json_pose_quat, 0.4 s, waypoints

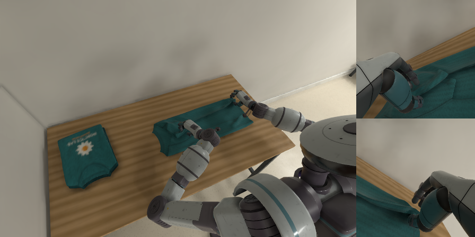R 788 -293 42, 58 -1 -82, 82 2 58, 31, tips 21 33 153, 30 84 155, 6 84 154. L 670 165 46, 35 15 -93, -85 -37 -38, 31, tips 22 -32 153, 30 -83 155, 6 -83 154. Base. Camera 99 501 1080, 53 -26 -81, -40 -92 3
{"right": {"position": [0.788, -0.293, 0.042], "rotation": [0.218, 0.669, 0.679, 0.211], "gripper": 0.031, "thumb": [0.021, 0.033, 0.153], "index": [0.030, 0.084, 0.155], "middle": [0.006, 0.084, 0.154]}, "left": {"position": [0.670, 0.165, 0.046], "rotation": [0.159, -0.820, 0.539, -0.106], "gripper": 0.031, "thumb": [0.022, -0.032, 0.153], "index": [0.030, -0.083, 0.155], "middle": [0.006, -0.083, 0.154]}, "base": [0.000, 0.000, 0.000]}

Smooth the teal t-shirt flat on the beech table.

{"right": {"position": [0.791, -0.294, 0.048], "rotation": [0.066, 0.703, 0.706, 0.063], "thumb": [0.021, 0.032, 0.153], "index": [0.030, 0.083, 0.154]}, "left": {"position": [0.697, 0.185, 0.055], "rotation": [0.006, -0.825, 0.565, -0.007], "thumb": [0.022, -0.033, 0.153], "middle": [0.006, -0.084, 0.154]}}
